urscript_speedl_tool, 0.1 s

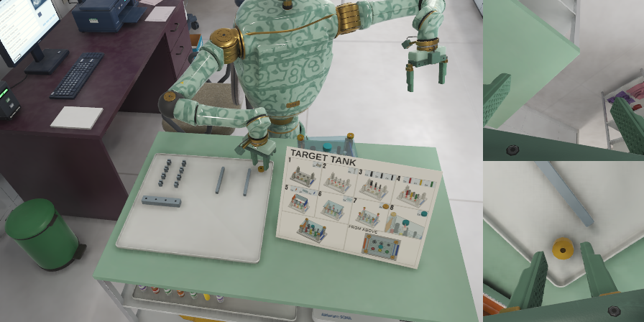R -12 1017 931, 2 100 0, -81 2 59, 37. L 574 825 1087, 10 92 -37, 96 0 28, 110. Base. Camera 1056, -6 73 68, 100 8 0

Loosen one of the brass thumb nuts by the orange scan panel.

speedl(in_tool([-0.004, -0.009, -0.210, -0.02, -0.01, 0.48]), a=5) # right
rq_move(168) # right
speedl(in_tool([0.000, 0.000, 0.000, 0.00, 0.00, 0.00]), a=5) # left
rq_move(0) # left
set_base([0.000, 0.000, 0.00])
